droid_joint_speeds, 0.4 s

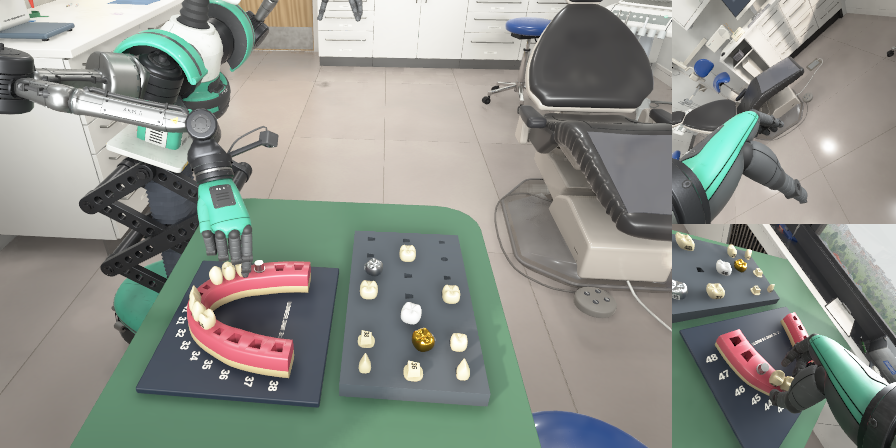R joints 80 127 -71 132 63 -66 80, 350 -551 81, -1 0 -100, 48 -88 0, 26, tips 15 18 125, 15 74 125, 6 43 74, -10 40 63, -22 40 58. L joints 8 76 60 118 87 -105 16, 408 435 279, 0 0 -100, -100 0 0, 96, tips 15 12 123, 21 -106 124, 4 -106 125, -13 -107 122, -28 -104 102. Torso joints 114. Base. Camera 584 -1186 584, -10 83 -55, 99 11 -1

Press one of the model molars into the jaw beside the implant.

[0.00, -0.17, 0.29, -0.12, 0.21, -0.09, -0.34, 0.74, 0.000, 0.000, 0.000, 0.000, 0.000, 0.000, 0.000, 0.000, 0.000, 0.000, -0.001, 0.006, 0.002, -0.003, 0.005, 0.00, 0.00, 0.00, 0.00, 0.00, 0.00, 0.00, 0.00, 0.000, 0.000, 0.000, 0.000, 0.000, 0.000, 0.000, 0.000, 0.000, 0.000, 0.000, 0.000, 0.000, 0.000, 0.000, 0.000, 0.000, 0.000, 0.000]
